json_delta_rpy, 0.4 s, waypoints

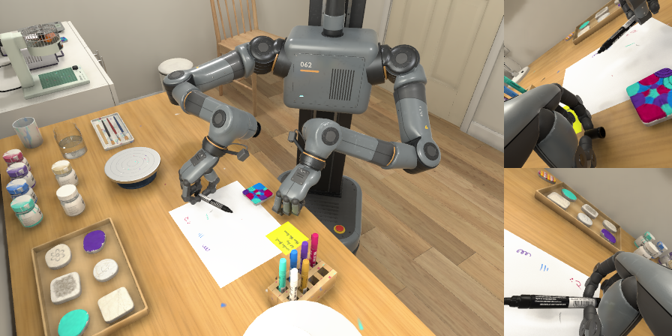R 603 -270 39, 2 2 -100, 63 -78 0, 0, tips 15 33 107, 25 55 108, 6 44 65, -12 43 110. L 572 -42 10, 4 -3 -100, -90 43 -4, 0, tips 15 -35 107, 25 -55 110, 6 -45 63, -14 -42 57. Camera 1234 49 708, -74 -21 -64, -24 97 -3

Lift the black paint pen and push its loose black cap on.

{"right": {"position": {"x": 0.1, "y": 0.3, "z": -0.2}, "rotation": {"roll": 0.1, "pitch": -0.1, "yaw": 0.0}, "thumb": {"thumb_x": 4.2, "thumb_y": 14.1, "thumb_z": -6.5}, "index": {"index_x": -0.9, "index_y": -12.5, "index_z": -8.0}, "middle": {"middle_x": 0.0, "middle_y": 0.0, "middle_z": 0.7}, "ring": {"ring_x": 0.1, "ring_y": 0.2, "ring_z": 0.1}}, "left": {"position": {"x": 0.3, "y": -0.1, "z": -7.1}, "thumb": {"thumb_x": 4.0, "thumb_y": -10.9, "thumb_z": -4.3}, "index": {"index_x": -1.0, "index_y": 12.9, "index_z": -8.4}, "middle": {"middle_x": 0.0, "middle_y": 0.4, "middle_z": 0.2}, "ring": {"ring_x": 0.1, "ring_y": 0.0, "ring_z": -0.1}}}
